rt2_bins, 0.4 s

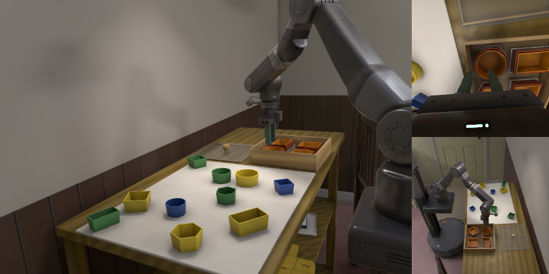R 536 -361 920, 0 0 -100, 3 -100 0, 36. Base. Camera 70 786 1243, 54 -81 -24, -84 -54 -6

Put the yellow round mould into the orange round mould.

0 123 202 128 128 128 128 172 128 128 128
